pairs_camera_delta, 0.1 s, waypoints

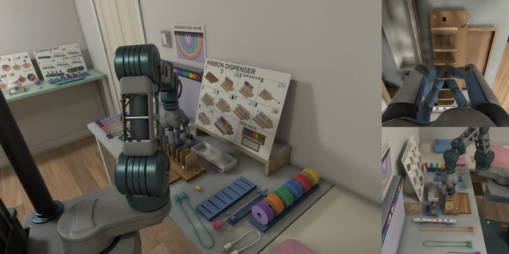R -60 68 1013, 8 88 47, -98 0 18, 16, tips 0 -17 157, 17 0 157, 0 18 158, -18 0 157. Base. Camera 605, -9 -88 -46

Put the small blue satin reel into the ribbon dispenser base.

position x=+0 y=+0 z=+0 grip=+2 thumb thumb_x=+0 thumb_y=-1 thumb_z=+0 index index_x=+1 index_y=+0 index_z=+1 middle middle_x=+0 middle_y=+1 middle_z=+0 ring ring_x=+1 ring_y=+0 ring_z=+0 | base forward=+0 left=+0 turn_left=+0.0
